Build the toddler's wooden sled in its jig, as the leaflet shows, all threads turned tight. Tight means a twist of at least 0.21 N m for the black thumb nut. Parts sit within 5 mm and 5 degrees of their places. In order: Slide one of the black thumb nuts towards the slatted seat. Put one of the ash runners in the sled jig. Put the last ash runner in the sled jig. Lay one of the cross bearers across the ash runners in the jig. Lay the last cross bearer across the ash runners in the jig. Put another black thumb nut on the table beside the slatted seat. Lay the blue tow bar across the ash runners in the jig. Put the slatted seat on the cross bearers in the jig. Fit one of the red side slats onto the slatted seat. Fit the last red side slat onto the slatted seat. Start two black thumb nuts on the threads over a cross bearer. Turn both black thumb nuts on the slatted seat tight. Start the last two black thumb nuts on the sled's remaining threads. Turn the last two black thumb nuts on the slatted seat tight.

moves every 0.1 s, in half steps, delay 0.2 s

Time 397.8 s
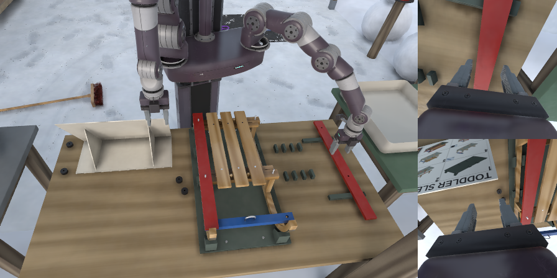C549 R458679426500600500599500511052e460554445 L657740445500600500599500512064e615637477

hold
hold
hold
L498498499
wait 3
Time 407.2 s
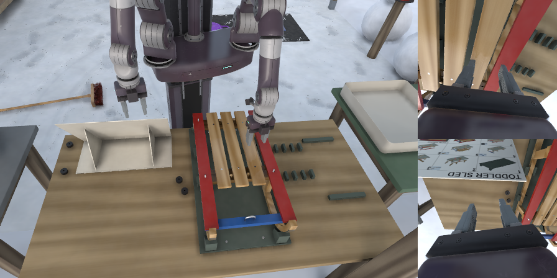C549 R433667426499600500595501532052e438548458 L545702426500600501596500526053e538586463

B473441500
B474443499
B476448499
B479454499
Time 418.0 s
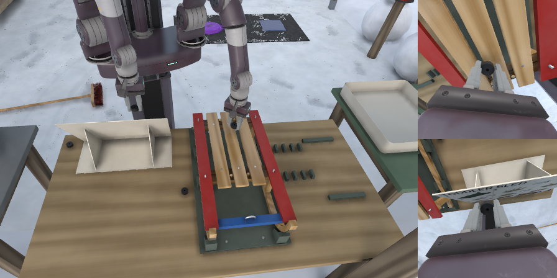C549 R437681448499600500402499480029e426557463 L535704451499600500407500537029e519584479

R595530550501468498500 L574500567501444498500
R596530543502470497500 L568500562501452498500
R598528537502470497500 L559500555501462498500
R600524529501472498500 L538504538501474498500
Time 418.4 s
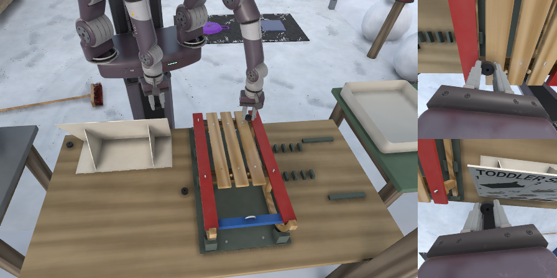C549 R457687458499600499410498457029e442564469 L551704465499600500400499496029e529585488

R603522518501474498500 L519506521501486498500
R602526510501474498500 L507504508
R598532502500476497500 L500500503
R581544501500482497500
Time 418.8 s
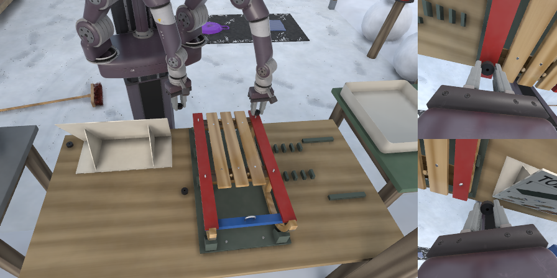C549 R479693463499600500420499440029e454573472 L559705471500600500402500480029e532586491

R557550502500488497500
R533542501
R512530502
R499516502
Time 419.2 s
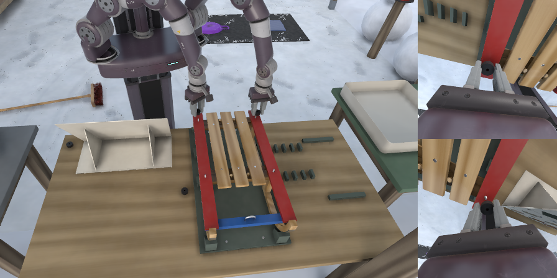C549 R495702463499600500428499431029e463584472 L559705471500600500402500480029e532586491

hold
hold
R499498502
hold
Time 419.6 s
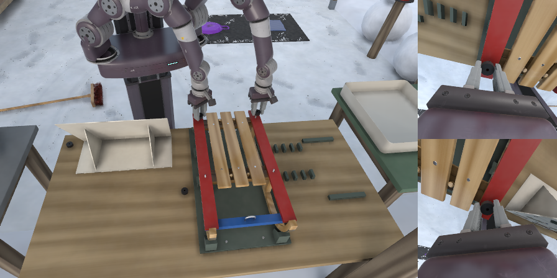C549 R495705463500600500428499431029e464586472 L559705471500600500402500480029e532586491

hold
hold
R496498499 L494498501
hold
hold
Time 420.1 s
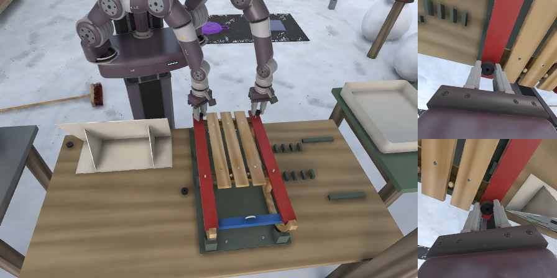C549 R495705463500600500428499431029e464586472 L559705471500600500402500480029e532586491

hold
R494500501 L497498500
R490502503 L494500498499500502500
R489504501501500498500 L491500495
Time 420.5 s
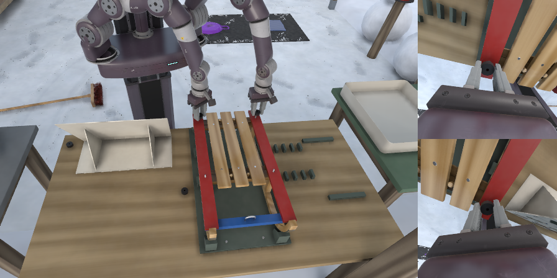C549 R495705463500600500428499431029e463586472 L559705471500600500402500480029e532586490

R492504501 L492502497
R494506501 L496504499
R496508502 L499506502
R497508500 L499508502
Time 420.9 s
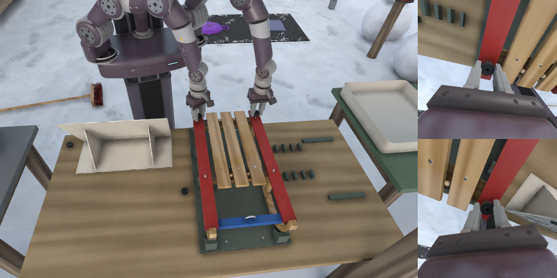C549 R494706463500600500428500431029e463586471 L558706470499600500402499480029e532587490

R497508500 L497508500
R497506500 L497504500498500499500
R499502502500500500500 L497500500
R498500503500504500500 L497500500500504500500
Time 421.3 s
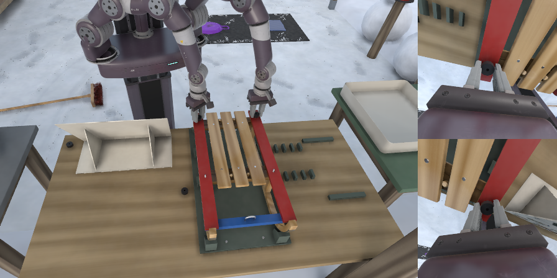C549 R494708463500600500428500431029e464588471 L558708470499600500402499480029e533588490

R496500502500540500500 L497500500500540500500
R496502502500584500500 L499500502498582499500
R498502503500606500500 L499500502498602499500
R496502502500612500500 L497500500500606500500
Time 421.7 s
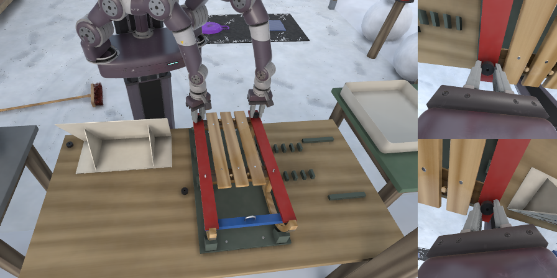C549 R494708463500600500411500455029e464588471 L558709470499600499401499510029e533588490

R496502502501614498500 L497500500500606500500
R496502502501614498500 L497500500498608499500
R496502502500614500500 L497500500498610499500
R498502503500612500500 L497500500498608499500
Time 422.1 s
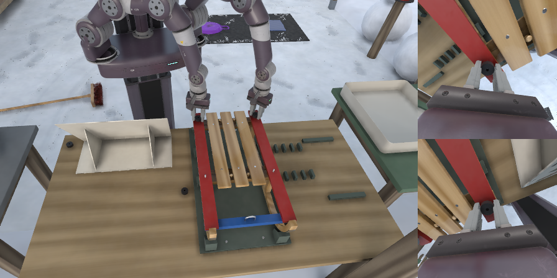C549 R494708463500600500406500535029e464588471 L558709470499600499437500578029e533589489

R498502503500612500500 L497500500498608499500
R496502502501610498500 L496500502498606499500
R496502502501612498500 L496500502498606499500
R496502502500614500500 L496500502498608499500
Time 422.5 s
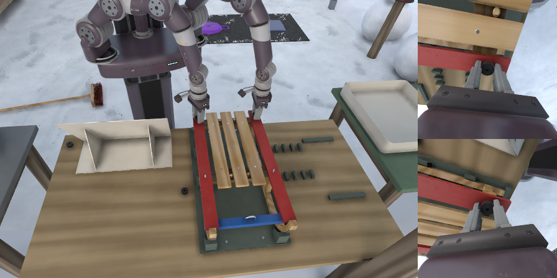C549 R494709463500600500461500592029e464589471 L558709470499600500511500599029e533589489

R496502502500612500500 L498500503498606499500
R496502502500614500500 L498500503498608499500e496504505
R496502502500614500500 L498500503498610499500
R496502502500612500500 L498500503498608499500
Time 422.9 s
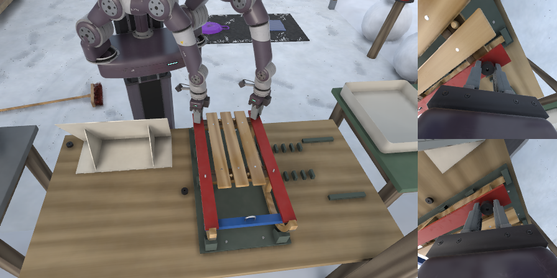C549 R494709463500600500542500591029e464589471 L558709470499600499578501562029e533589490

R496502502500612500500 L498500503501608498500
R496502502500614500500 L498500503501608498500
R496502502500612500500 L498500503501606498500
R496502502500612500500 L498500503500606497500
